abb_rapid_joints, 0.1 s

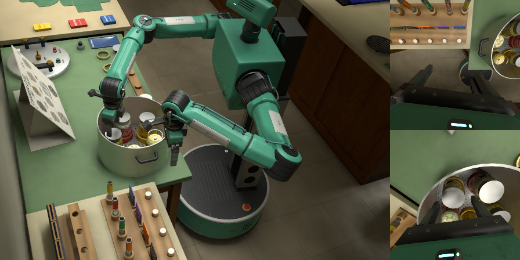R joints 96 -7 -100 61 -80 84 -88, 629 151 175, 0 0 -100, -42 -91 0, 79. L joints 143 76 -123 113 107 -103 35, 455 445 344, 0 0 -100, -1 -100 0, 110. Torso joints 587. Base. Camera 698 1337 1392, -24 -66 -71, -97 22 12
T_ROB_R: MoveAbsJ [95.6,-6.8,-99.6,61.2,-80.2,83.7,-88.1], vmax, fine, tool0;
T_ROB_R: g_MoveTo 79.2;
T_ROB_L: MoveAbsJ [142.5,76.4,-122.8,113.4,107.4,-102.5,34.9], vmax, fine, tool0;
T_ROB_L: g_MoveTo 110.0;
Set_torso [587.4];
Set_base [0.0,0.0,0.0];

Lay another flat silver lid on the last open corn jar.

T_ROB_R: MoveAbsJ [99.8,-1.1,-99.1,68.1,-77.5,85.1,-80.8], vmax, fine, tool0;
T_ROB_R: g_MoveTo 84.2;
T_ROB_L: MoveAbsJ [142.5,76.4,-122.8,113.5,107.4,-102.5,35.0], vmax, fine, tool0;
